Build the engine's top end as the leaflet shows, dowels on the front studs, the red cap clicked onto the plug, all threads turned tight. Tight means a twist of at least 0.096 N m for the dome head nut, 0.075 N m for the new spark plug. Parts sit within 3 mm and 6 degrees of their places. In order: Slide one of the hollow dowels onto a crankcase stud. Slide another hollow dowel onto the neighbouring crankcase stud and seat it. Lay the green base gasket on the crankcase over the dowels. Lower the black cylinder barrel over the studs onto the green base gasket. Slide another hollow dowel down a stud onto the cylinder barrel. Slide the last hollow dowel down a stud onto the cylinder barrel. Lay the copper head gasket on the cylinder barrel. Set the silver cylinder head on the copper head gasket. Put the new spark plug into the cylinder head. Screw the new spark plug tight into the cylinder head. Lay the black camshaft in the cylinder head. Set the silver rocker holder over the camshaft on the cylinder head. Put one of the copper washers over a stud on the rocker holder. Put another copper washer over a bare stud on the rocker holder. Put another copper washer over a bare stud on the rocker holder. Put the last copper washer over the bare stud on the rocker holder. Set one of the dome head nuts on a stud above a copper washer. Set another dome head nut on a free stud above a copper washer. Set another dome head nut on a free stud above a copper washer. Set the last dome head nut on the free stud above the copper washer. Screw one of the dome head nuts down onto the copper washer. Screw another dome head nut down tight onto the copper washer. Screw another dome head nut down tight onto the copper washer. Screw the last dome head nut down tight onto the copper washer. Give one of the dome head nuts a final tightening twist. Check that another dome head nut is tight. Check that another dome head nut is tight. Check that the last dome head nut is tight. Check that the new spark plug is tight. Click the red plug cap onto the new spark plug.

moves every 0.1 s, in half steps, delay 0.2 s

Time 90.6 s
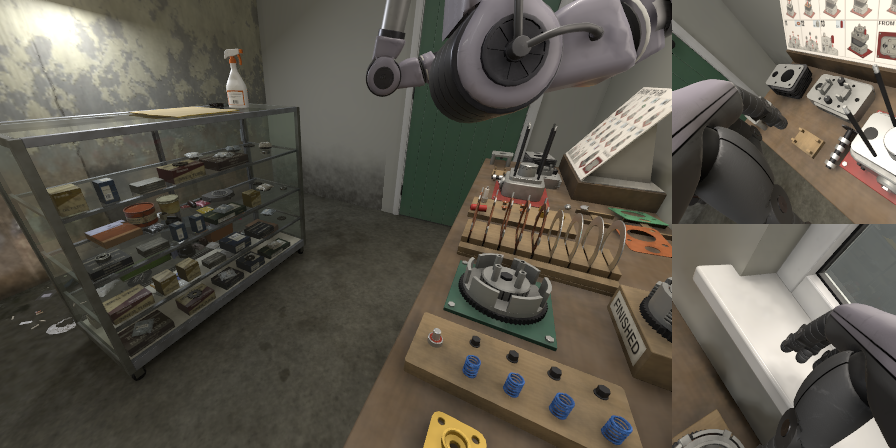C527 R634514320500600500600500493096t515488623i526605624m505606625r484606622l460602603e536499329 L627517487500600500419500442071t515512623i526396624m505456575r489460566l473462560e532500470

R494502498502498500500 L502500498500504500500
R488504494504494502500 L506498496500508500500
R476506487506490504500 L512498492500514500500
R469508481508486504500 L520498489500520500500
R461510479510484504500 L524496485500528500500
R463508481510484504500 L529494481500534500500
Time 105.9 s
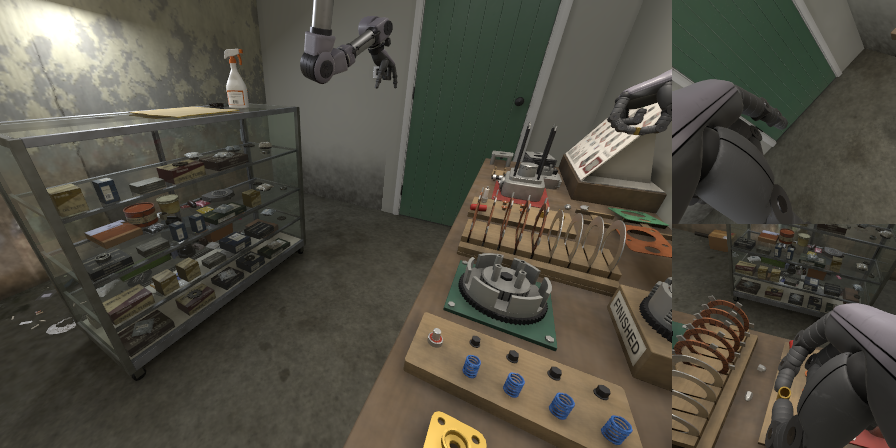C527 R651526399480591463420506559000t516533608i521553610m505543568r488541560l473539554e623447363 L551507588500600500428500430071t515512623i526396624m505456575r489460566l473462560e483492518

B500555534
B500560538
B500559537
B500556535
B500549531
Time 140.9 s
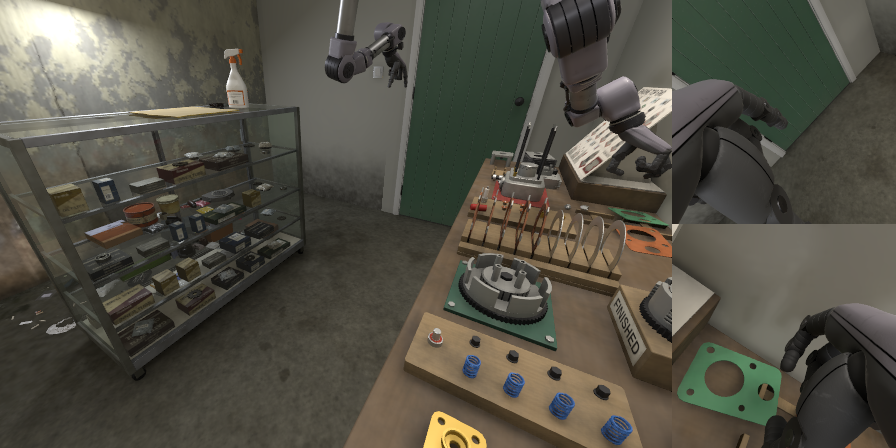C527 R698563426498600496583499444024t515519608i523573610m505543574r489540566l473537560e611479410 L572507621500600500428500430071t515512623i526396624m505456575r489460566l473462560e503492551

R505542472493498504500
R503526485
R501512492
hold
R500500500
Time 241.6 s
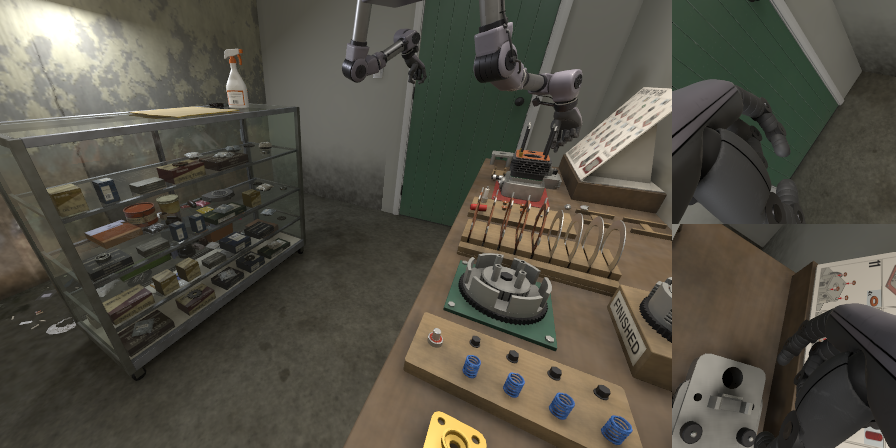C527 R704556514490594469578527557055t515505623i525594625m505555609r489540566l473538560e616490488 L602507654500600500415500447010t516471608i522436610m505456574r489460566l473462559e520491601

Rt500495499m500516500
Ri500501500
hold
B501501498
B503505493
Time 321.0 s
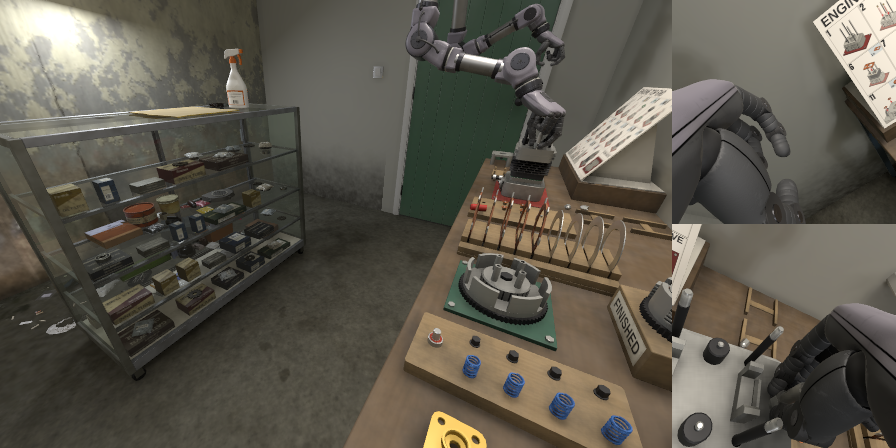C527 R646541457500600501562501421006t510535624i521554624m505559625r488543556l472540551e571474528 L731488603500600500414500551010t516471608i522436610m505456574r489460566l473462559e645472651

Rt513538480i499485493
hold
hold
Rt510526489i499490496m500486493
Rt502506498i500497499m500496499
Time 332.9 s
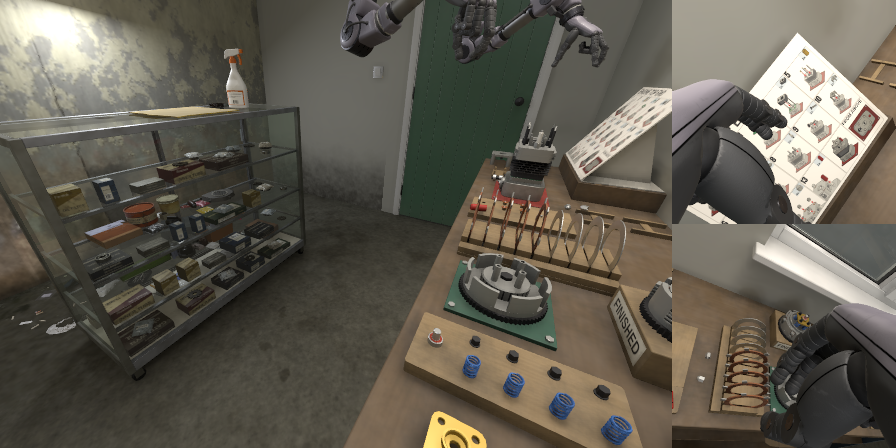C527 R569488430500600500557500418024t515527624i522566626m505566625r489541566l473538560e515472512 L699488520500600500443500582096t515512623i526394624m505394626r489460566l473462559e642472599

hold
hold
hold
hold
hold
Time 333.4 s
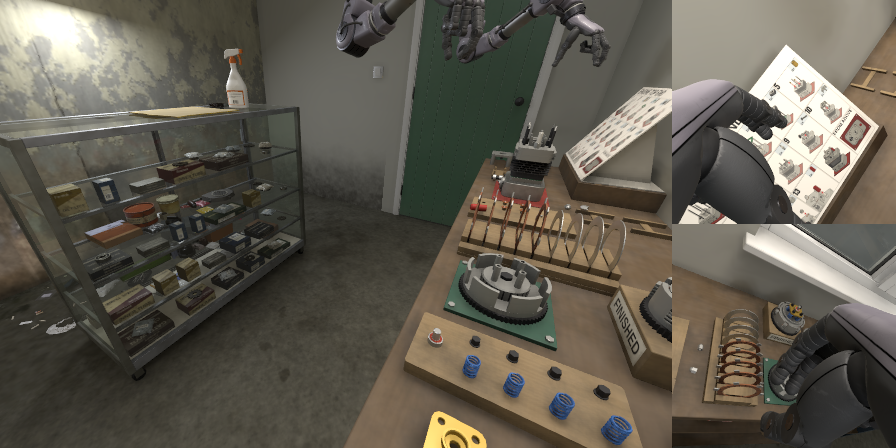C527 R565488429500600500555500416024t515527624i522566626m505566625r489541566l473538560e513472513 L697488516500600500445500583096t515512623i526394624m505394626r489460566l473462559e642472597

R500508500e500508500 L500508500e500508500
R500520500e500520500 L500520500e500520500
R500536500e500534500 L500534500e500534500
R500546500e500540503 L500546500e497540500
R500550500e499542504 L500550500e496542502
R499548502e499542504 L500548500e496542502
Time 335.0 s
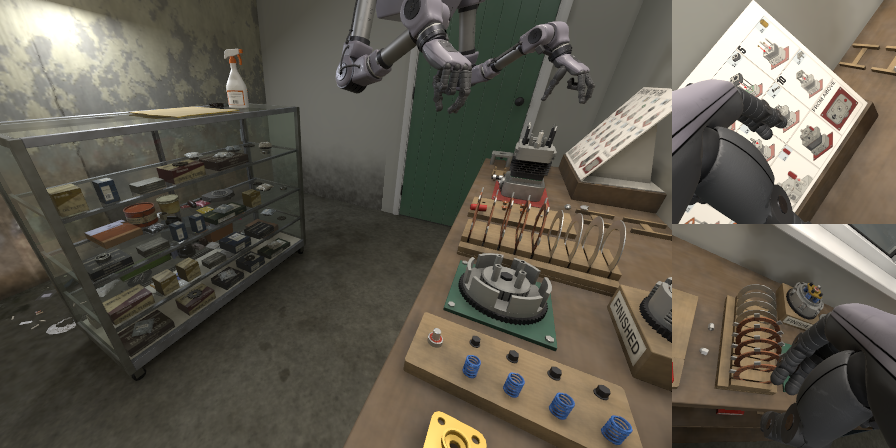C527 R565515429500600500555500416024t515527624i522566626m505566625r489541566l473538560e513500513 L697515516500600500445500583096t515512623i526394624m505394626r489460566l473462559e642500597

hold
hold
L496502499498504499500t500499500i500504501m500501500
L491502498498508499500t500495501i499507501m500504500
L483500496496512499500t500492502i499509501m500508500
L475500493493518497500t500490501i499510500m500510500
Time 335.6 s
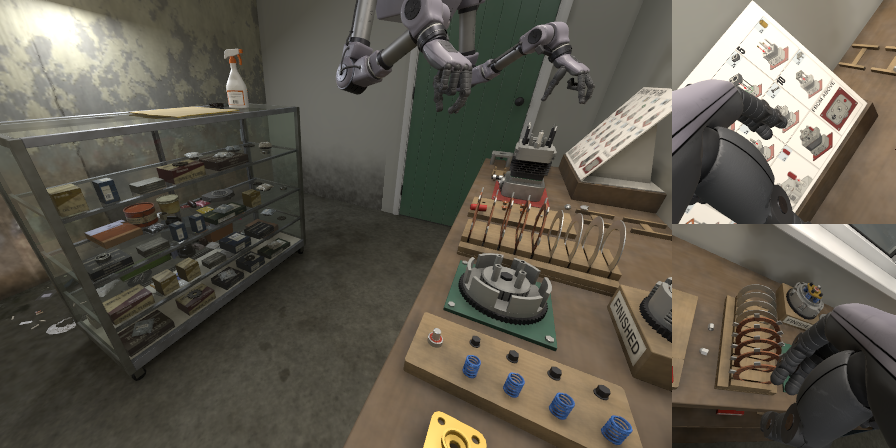C527 R565515429500600500555500416024t515527624i522566626m505566625r489541566l473538560e513500513 L697515516500600500446500584096t515512623i526395625m505394625r489460566l473462559e641500598

L466502491489528494500t500489501i499510500m500511500
L458502489488536493500t500489500i499510500m500511500
L449500487485542493500t499490500i499510500m500511500
L440500485482548493500t499490500i499511500m500511500
L436500484481550492500t500490500i499511500m500511500
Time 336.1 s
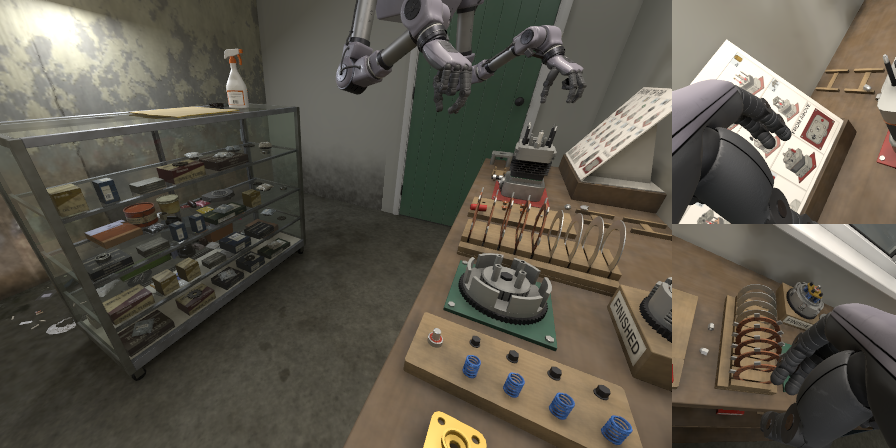C527 R565515429500600500555500416024t515527624i522566626m505566625r489541566l473538560e513500513 L689515514503600492465509593072t516498625i524412626m505409625r489460566l473462559e637500602

L434502483480554489500t500491500i499511500m500511500
L434508483480556489500t500491500i500505500m500505500
L436516487481554492500t500492500i500504500m500505500
L446544500482548493500t500499499i500503499
L453574511485542493500t500496499i500505499m500506499r500500498l500500498
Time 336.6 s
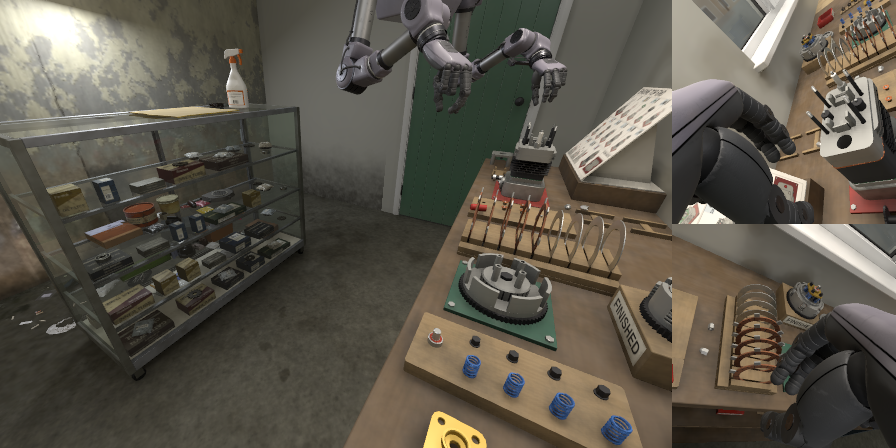C527 R565515429500600500555500416024t515527624i522566626m505566625r489541566l473538560e513500513 L670516508504596471519528594041t515482625i523427626m505425626r489460566l473462559e633498610

R499500502 L462598518488534496500t500498500i500501500m500502500r500500499l500501500
L472608516490526497500t500496499i500501500m500501499l500501500
L481616508494520498500t500501500i500498500m500499500r500500501l500500501
L485614496496512499500t500500501
L490610481497506500500t500500501
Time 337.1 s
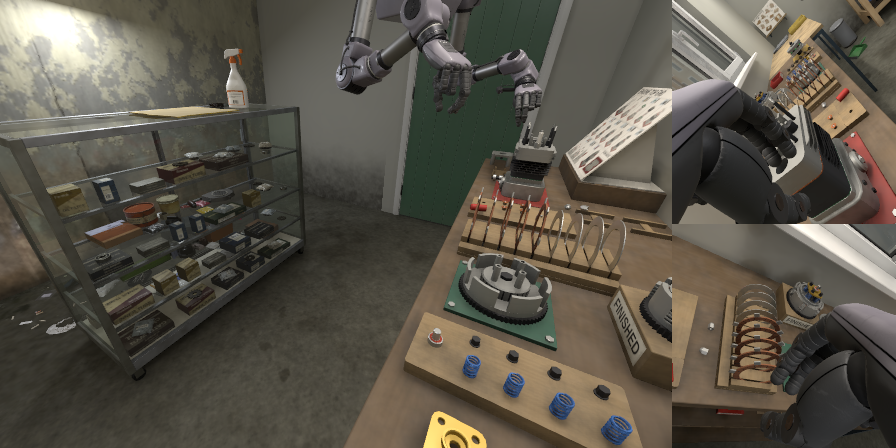C527 R565515429500600500555500416024t515527624i522566626m505566625r489541566l473538560e513500513 L660536510498592460548536580032t515477624i522431625m505429625r489460565l473463559e631497615

L495602475t500499500
L497588475
L498568480501500498500
L499544489
L499526494
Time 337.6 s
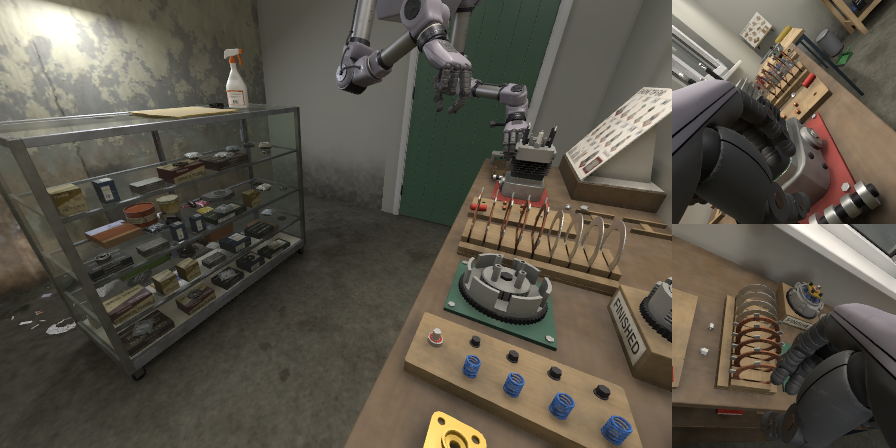C527 R565515429500600500555500416024t515527624i522566626m505566625r489541566l473538560e513500513 L657566505496591458552538576033t515477624i523429625m505429625r489460566l473462559e629501600

L500512497
L500504500
hold
hold
hold
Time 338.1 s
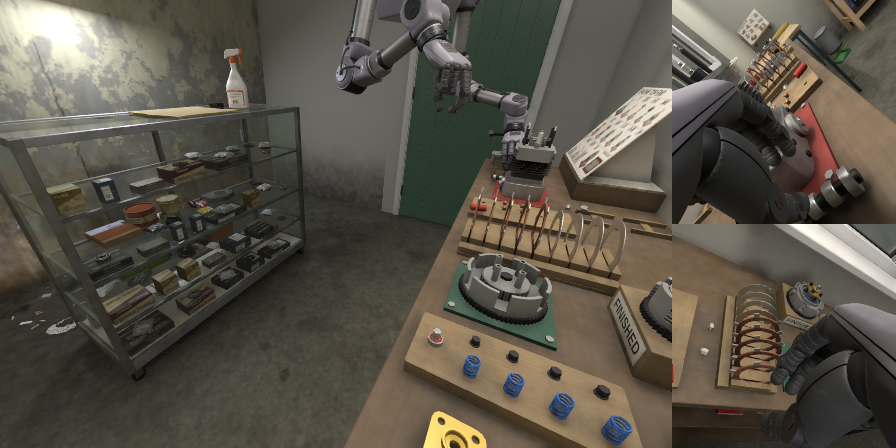C527 R565515429500600500555500416024t515527624i522566626m505566625r489541566l473538560e513500513 L657571504496591459552537577033t515477624i523429625m505429625r489460566l473462559e629501598

L500510500
L500520500
L500530497500502500500
L500534497
L501530498
L500524500
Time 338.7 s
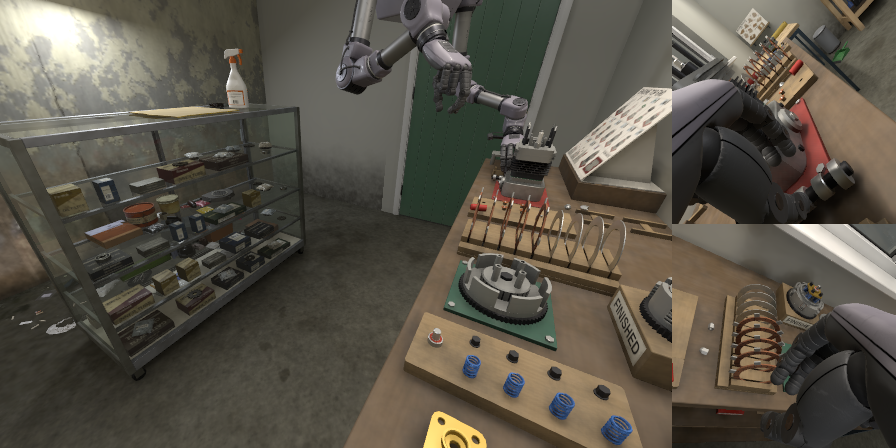C527 R565515429500600500555500416024t515527624i522566626m505566625r489541566l473538560e513500513 L657575504496591459553537576033t515477624i523429625m505429625r489460566l473462559e630502596

L500516500
L500512500
L500506500
hold
hold
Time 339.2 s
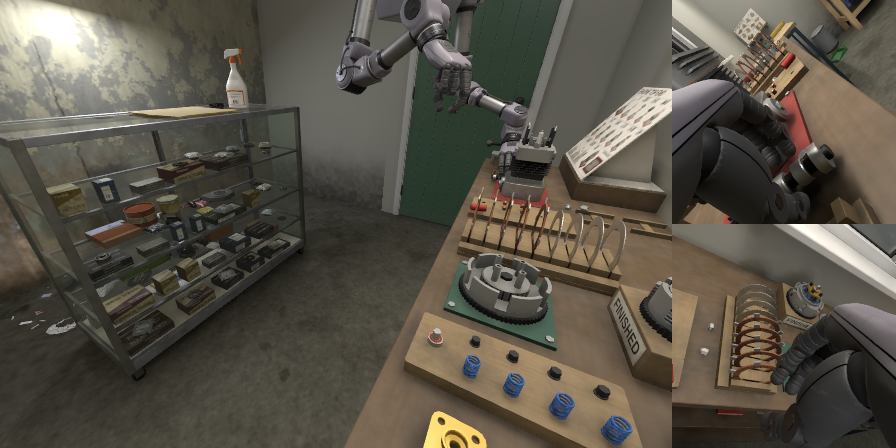C527 R565515429500600500555500416024t515527624i522566626m505566625r489541566l473538560e513500513 L657581504496591459553537576032t515477624i523429625m505429625r489460566l473462559e632502592

Lt500498500i500502500m500503500
Lt500496500i500503500m500504500
Li500503500m500504500
Lt500497500i500504500m500504500
L500500500t500497500m500504500
Lt500497500i500504500m500504500
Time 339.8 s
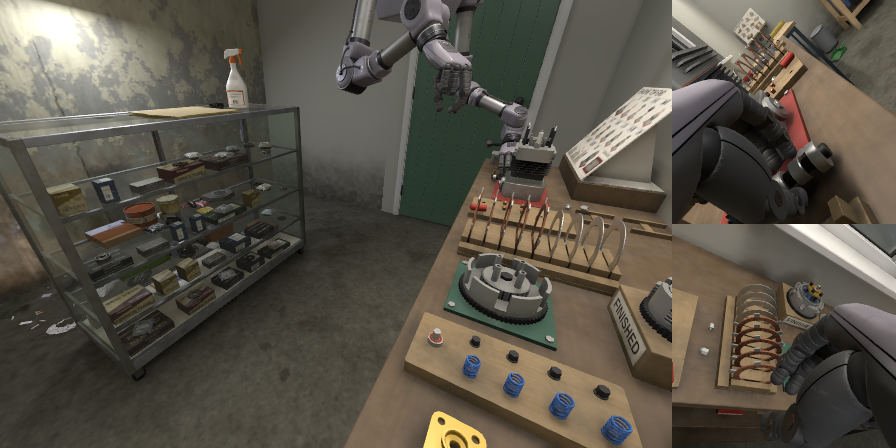C527 R565515429500600500555500416024t515527624i522566626m505566625r489541566l473538560e513500513 L657582504496591459553537576025t515472624i522432625m505433625r489460566l473462559e632502592

Lt500497500i500504500m500504500
Lt500497500m500504500
Lt500497500i500504500m500505500
Lt500500499i500499500m500501500
Lt501487496i500505498m500505497r500500499l500500499
Lt503474490i499511496m500511494r500500497l500500497
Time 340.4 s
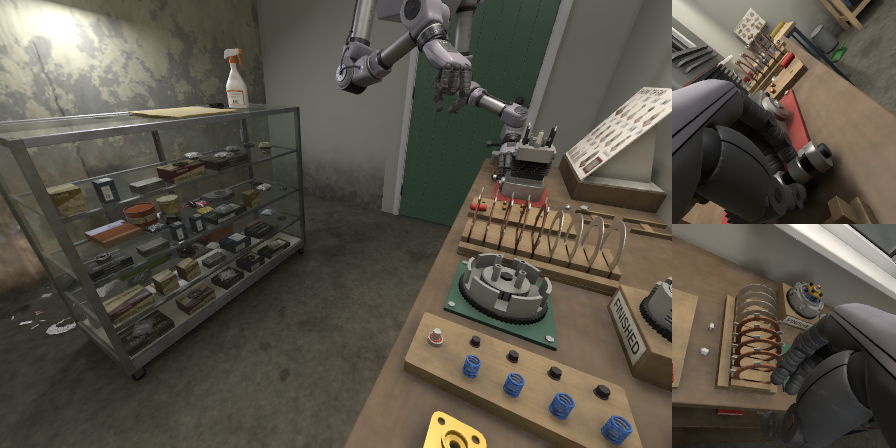C527 R565515429500600500555500416024t515527624i522566626m505566625r489541566l473538560e513500513 L657581504496591459553537576016t515469624i522437625m505439626r489460566l473462559e632502592

Lt504467485i499516494m500515492
Lt504470486r500500497
L500498500i499516494m500516493r500500497l500500498
L500494500t503472487i499517494m500516492l500500498
L500490500r500500497l500500498
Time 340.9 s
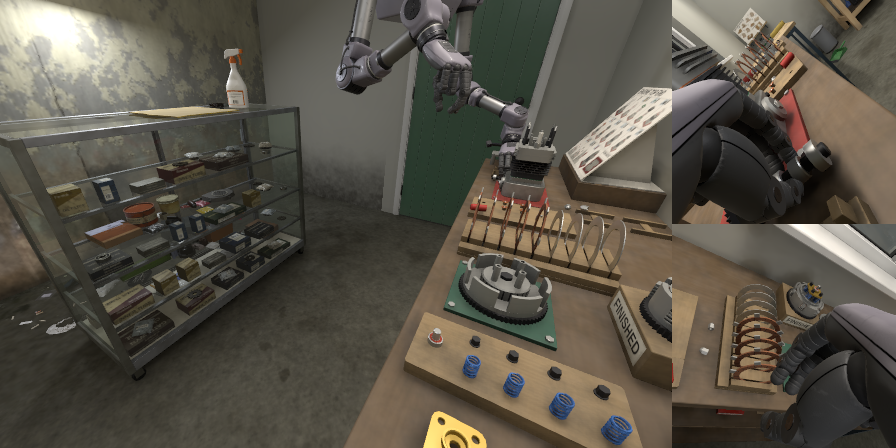C527 R565515429500600500555500416024t515527624i522566626m505566625r489541566l473538560e513500513 L657582504496591459553537576011t515465623i522438625m505440625r489460562l473462556e632502592

L500486500r500499497l500499498
L500482500
L500476500t504471487r500499498l500499498
L500474500
L501476498r500499498l500499498
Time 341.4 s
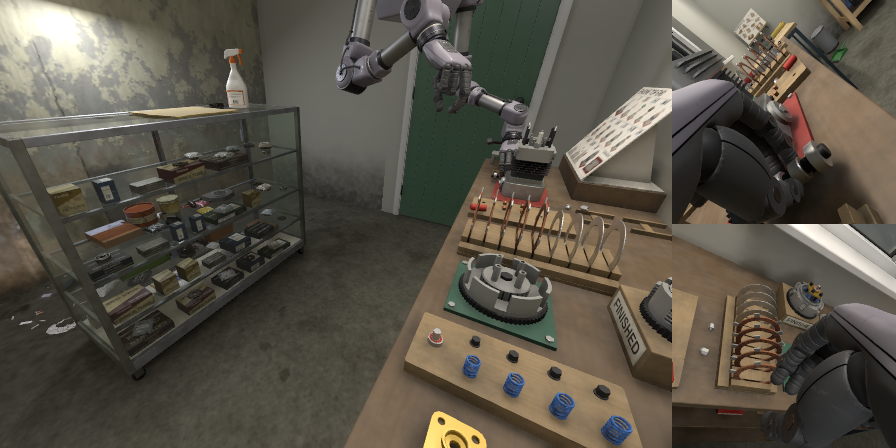C527 R565515429500600500555500416024t515527624i522566626m505566625r489541566l473538560e513500513 L657578504496591459553537576010t515465623i522439625m505441625r488459558l473462553e630502595

L501484498
hold
L500498500
hold
hold
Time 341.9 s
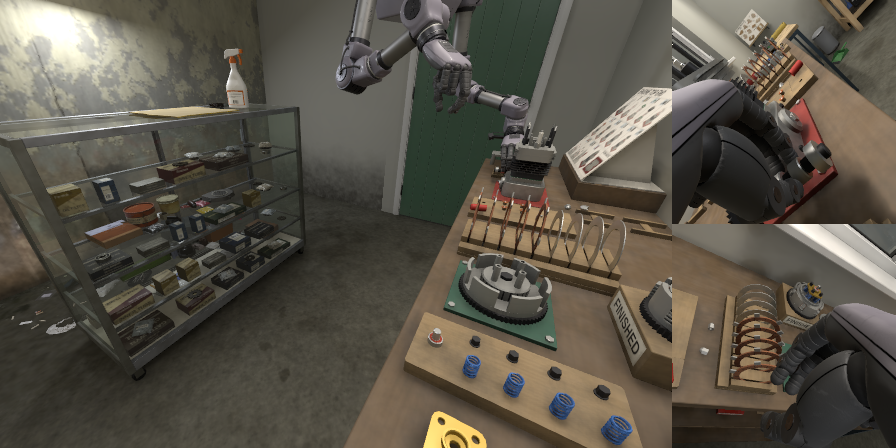C527 R565515429500600500555500416024t515527624i522566626m505566625r489541566l473538560e513500513 L657574504496591459553537576010t515465623i522439625m505441624r488458556l472461551e630502596

L504492501500496500500
L512484502500492500500
L523474503503486500500
L532460505506478502500
L543444507507468503500
L553434507507462503500
L565420509509456505500
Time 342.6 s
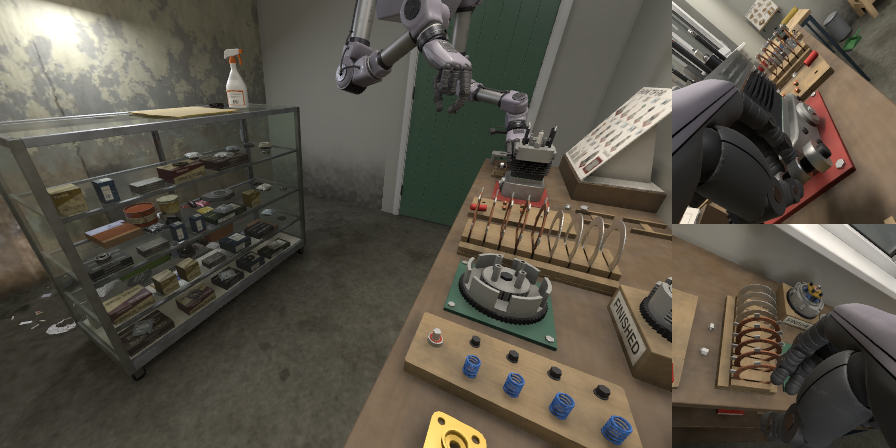C527 R565515429500600500555500416024t515527624i522566626m505566625r489541566l473538560e513500513 L663567505500592462542535584010t515465623i522439625m505441624r488458556l472461551e628501602

L572410510512450504500
L575408509512448504500
L575408509512446504500
L578404509512446504500
L576406508512446504500
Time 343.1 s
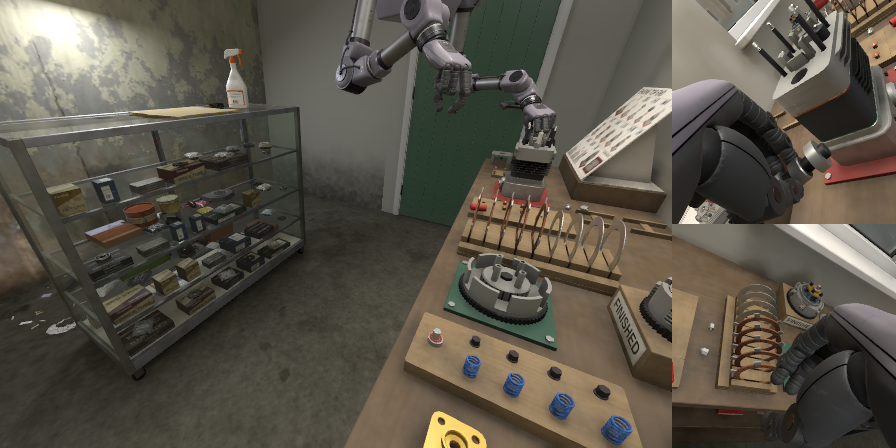C527 R565515429500600500555500416024t515527624i522566626m505566625r489541566l473538560e513500513 L681545508510596473500527596010t515465623i522439625m505441624r488458556l472461551e629500606

L571416508513452503500
L563424508512456502500
L552440506509466502500
L540452504507472503500
L527468504506482502500
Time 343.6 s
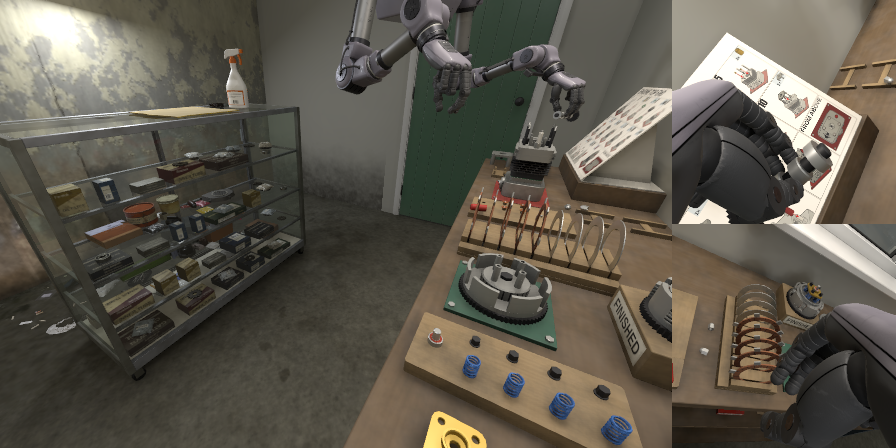C527 R565515429500600500555500416024t515527624i522566626m505566625r489541566l473538560e513500513 L698524510514598487460517590010t515465623i522439625m505441624r488458556l472461551e635500601

L516480503503490500500
L507492501501494498500
L503496500
hold
hold
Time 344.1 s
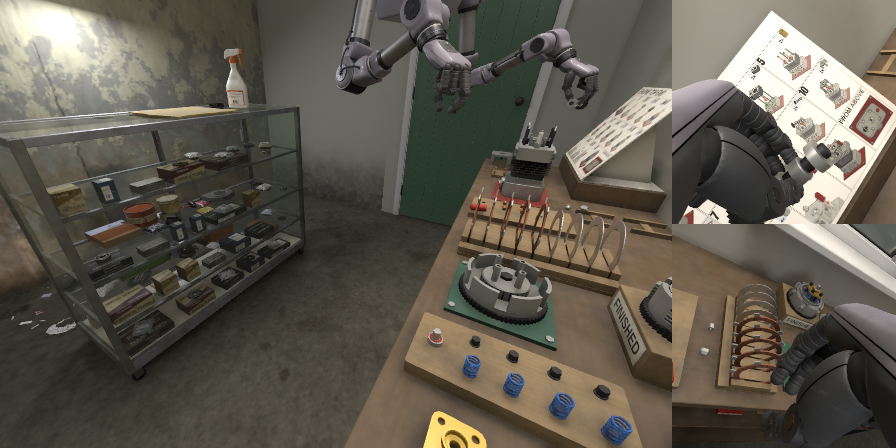C527 R565515429500600500555500416024t515527624i522566626m505566625r489541566l473538560e513500513 L705517511514599493446513583010t515465623i522439625m505441624r488458556l472461551e640500596

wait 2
B500498500
B500490500
B500479500
B500467501
B501458501
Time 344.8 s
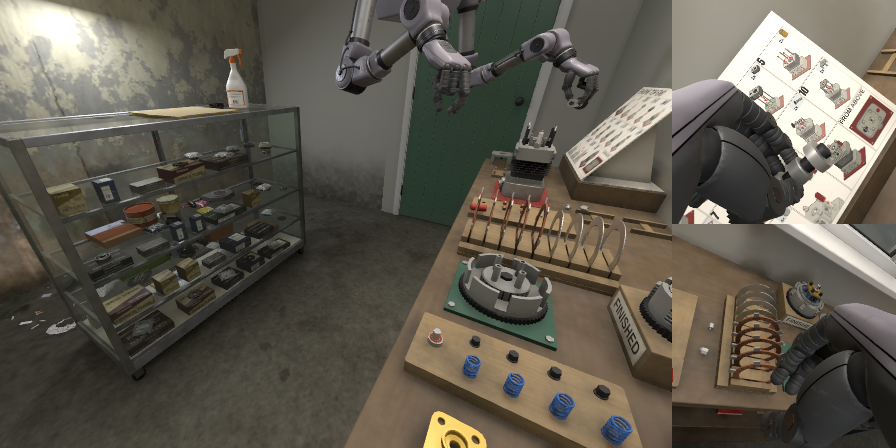C527 R564516429500600500555500416024t515527624i522566626m505566625r489541566l473538560e512500512 L704516511514599493446513583010t515465623i522439625m505441624r488458556l472461551e639500595

B501449500
B500443500
B500438501
B501435501
B501433501
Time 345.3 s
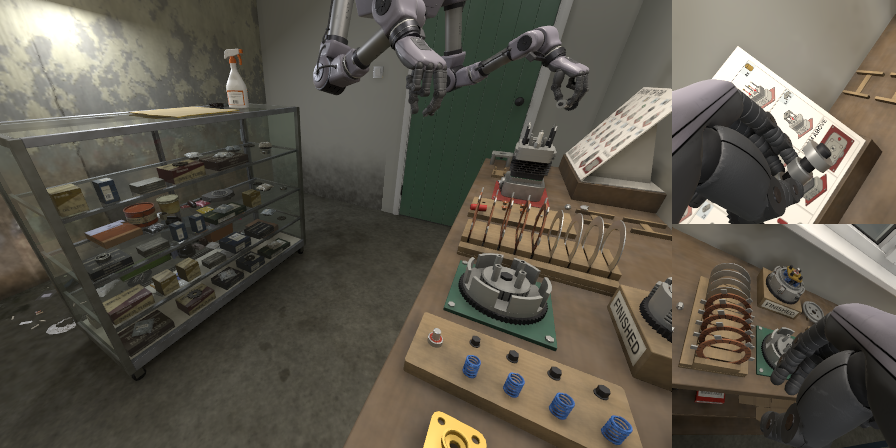C527 R544515415500600500555500416024t515527624i522566626m505566625r489541566l473538560e492500498 L684516497514599493446513583010t515465623i522439625m505441624r488458556l472461551e619500581

B501435500
B500438500
B500443501
B500450501
B501459500
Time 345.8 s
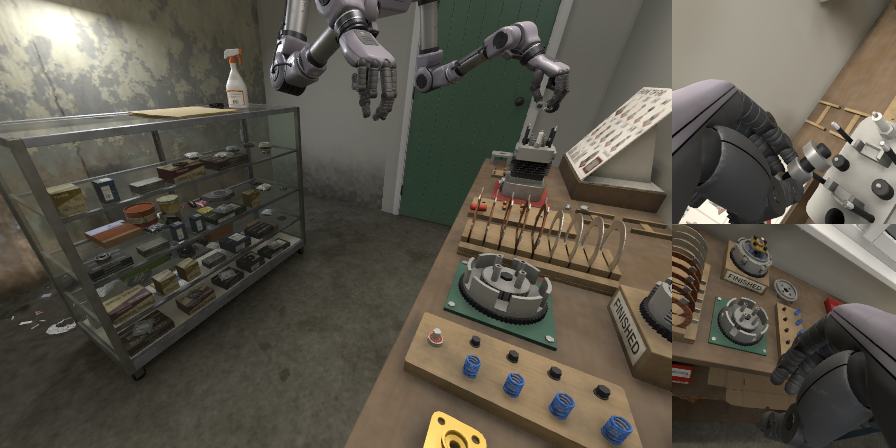C527 R512515394500600500555500417024t515527624i522566626m505566625r489541566l473538560e458500475 L652517476514599493445513583010t515465623i522439625m505441624r488458556l472461551e584500558

B501468500
B500479500
B500490500
hold
hold
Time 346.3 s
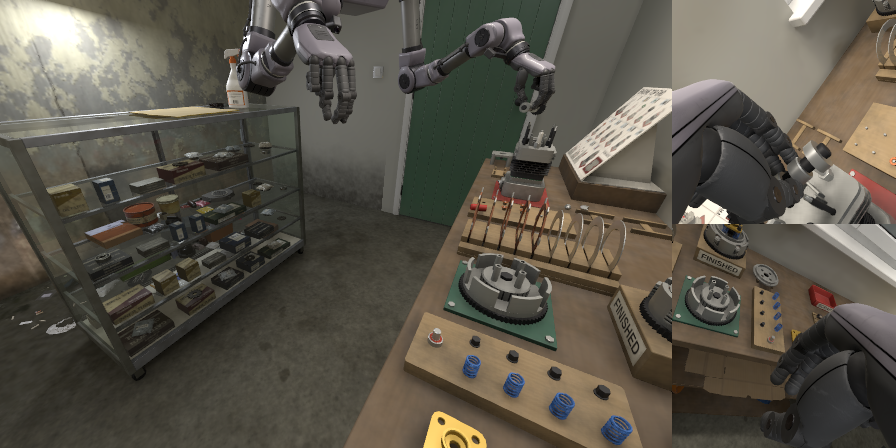C527 R498515383500600500555500417024t515527624i522566626m505566625r489541566l473538560e445500467 L637517466514599493445513583010t515465623i522439625m505441624r488458556l472461551e572500550

hold
hold
hold
hold
L504498501500498500500
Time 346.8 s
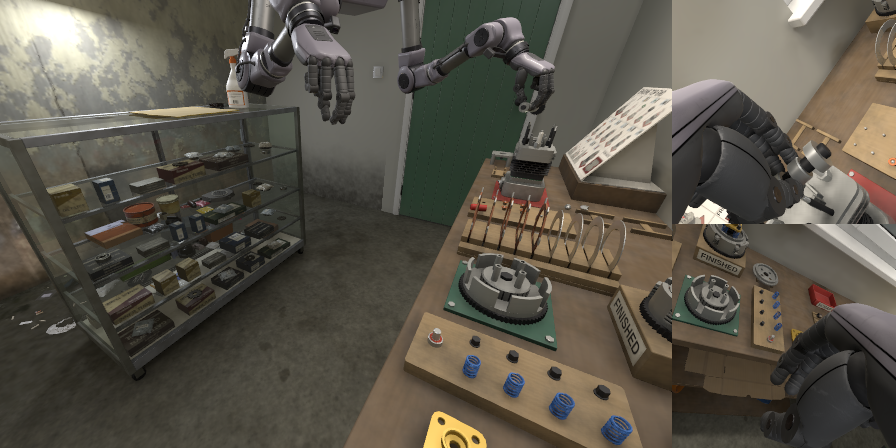C527 R498515383500600500555500417024t515527624i522566626m505566625r489541566l473538560e445500466 L637517466514599493445513583010t515465623i522439625m505441624r488458556l472461551e572500550

L510498500502494501500
L520498504504488501500
L527498504504482501500
L539498506506474502500
L546502510507470504500
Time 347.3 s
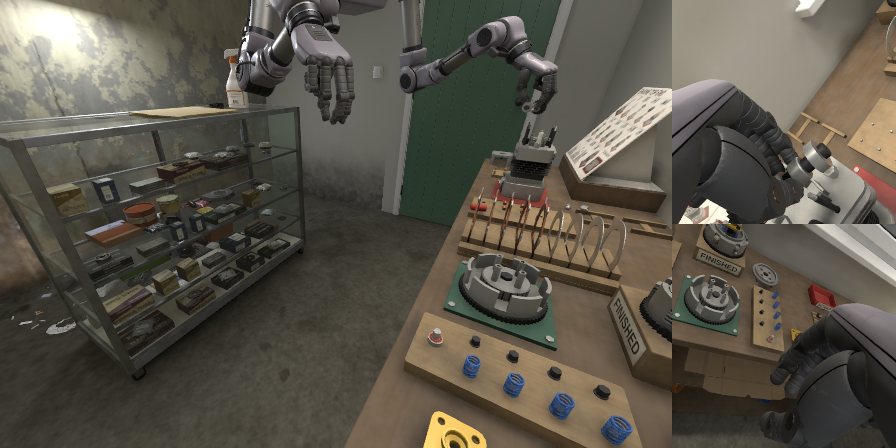C527 R498515383500600500555500417024t515527624i522566626m505566625r489541566l473538560e445500466 L640517467514599496440511579010t515465623i522439625m505441624r488458556l472461551e573500549

L548518508507470504500
L545540508509470502500
L532552505507478501500
L519552502503486500500
L509540502
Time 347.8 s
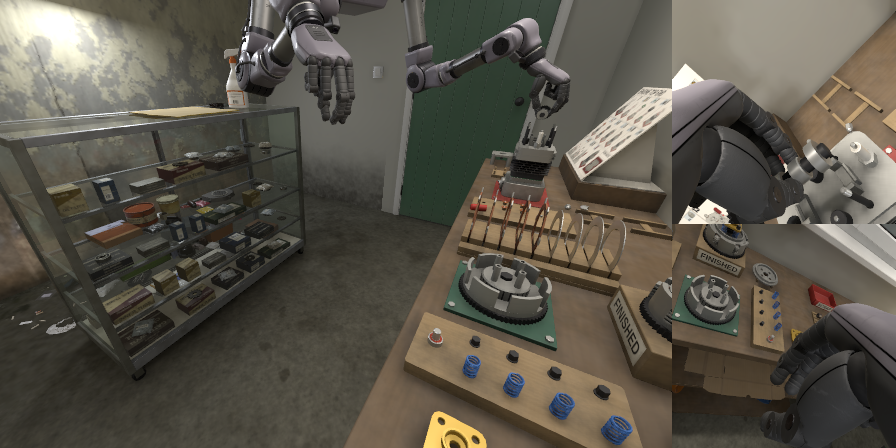C527 R498515383500600500555500417024t515527624i522566626m505566625r489541566l473538560e445500466 L653524469510599506420504560010t515465623i522439625m505441624r488458556l472461551e578499541

L504526501500496500500t504472488i499517493m500514493r500499500l500499500
L503512500
hold
hold
hold
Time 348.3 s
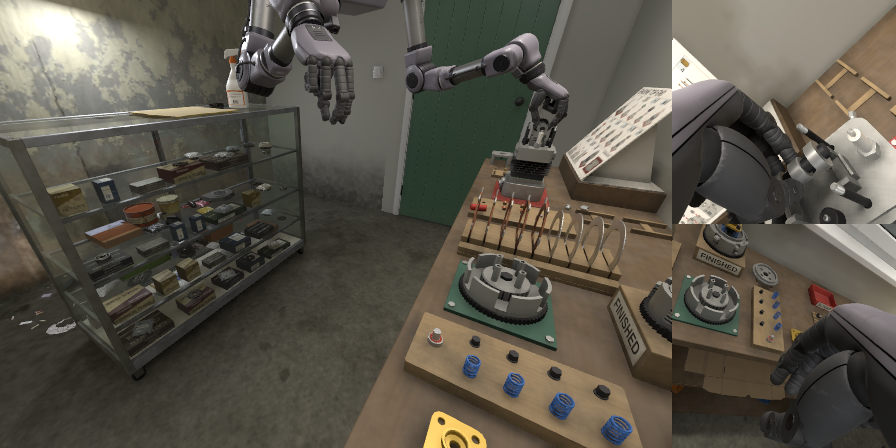C527 R498515383500600500555500417024t515527624i522566626m505566625r489541566l473538560e445500466 L654531470509599507417504556010t515466623i522439625m505441624r488457556l472460551e577500540

L500504500501500498500
L500512500503500500500
L500518500
L502516501501500498500
L502514501
L500512500
